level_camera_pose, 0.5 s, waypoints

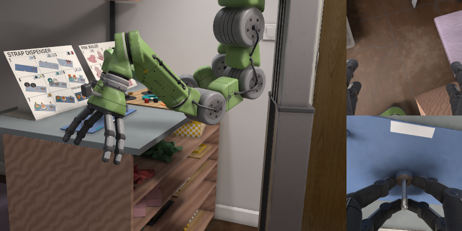R -313 419 1668, -34 94 5, -15 -1 -99, 18, tips 18 -17 146, 18 17 146, -18 7 143, -18 -8 143. L -185 316 930, -33 91 -26, -75 -8 65, 126, tips 18 74 147, 18 -74 147, -18 -74 147, -18 74 147. Base. Camera 449, 1 24 97, 100 -3 0
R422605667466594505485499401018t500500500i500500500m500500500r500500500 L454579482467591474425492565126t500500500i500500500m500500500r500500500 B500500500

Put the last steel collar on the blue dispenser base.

R422605667466594505485499401025t500496499i500504500m500504500r500496500
